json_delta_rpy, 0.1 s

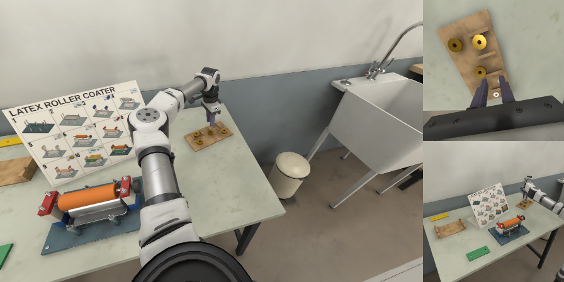R 875 -189 62, 0 0 -100, 98 20 0, 25. Base. Head -15 45. Camera 249 -22 579, 68 -19 -71, -27 -96 0

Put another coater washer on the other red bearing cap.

{"arm": {"position": {"x": 5.3, "y": -5.5, "z": -2.3}, "rotation": {"roll": 0.0, "pitch": -0.2, "yaw": 1.7}}}
